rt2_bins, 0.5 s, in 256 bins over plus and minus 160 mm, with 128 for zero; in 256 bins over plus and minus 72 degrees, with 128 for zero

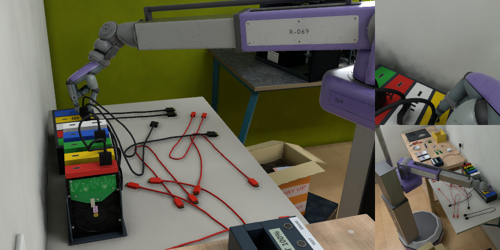R 558 -585 109, 10 37 -92, 96 -27 0, 1, tips 16 33 122, 16 65 123, 7 33 70, -8 29 64, -18 31 57. Base. Camera 971 518 604, -52 -74 -43, -82 57 2

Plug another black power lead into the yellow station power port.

0 128 127 128 128 128 132 255 128 130 126 129 124 125 128 128 128 128 128 128 128 128 128 128 128 128
